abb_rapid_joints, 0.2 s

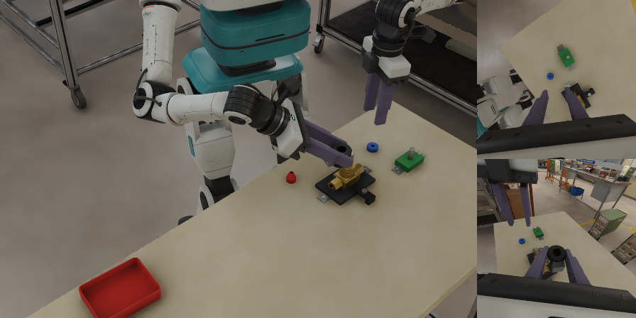R joints 45 21 -26 87 -103 78 -41, 572 -30 142, 22 79 -57, 96 -27 0, 42. L joints 88 28 -79 94 89 -100 -30, 473 111 137, 0 0 -100, 100 -9 0, 44. Torso joints 362. Base. Camera 1388 -600 1004, -69 28 -67, 38 93 0
T_ROB_R: MoveAbsJ [45.2,21.3,-26.3,87.4,-103.0,78.0,-40.7], vmax, fine, tool0;
T_ROB_R: g_MoveTo 42.1;
T_ROB_L: MoveAbsJ [88.1,28.4,-78.6,93.8,89.3,-100.4,-29.9], vmax, fine, tool0;
T_ROB_L: g_MoveTo 43.5;
Set_torso [362.5];
Set_base [0.0,0.0,0.0];

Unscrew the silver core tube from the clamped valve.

T_ROB_R: MoveAbsJ [42.1,23.9,-25.2,91.3,-108.1,73.4,-33.9], vmax, fine, tool0;
T_ROB_R: g_MoveTo 32.0;
T_ROB_L: MoveAbsJ [89.9,21.5,-78.0,85.2,89.2,-101.9,-58.3], vmax, fine, tool0;
T_ROB_L: g_MoveTo 46.5;
Set_base [-0.1,0.0,0.0];
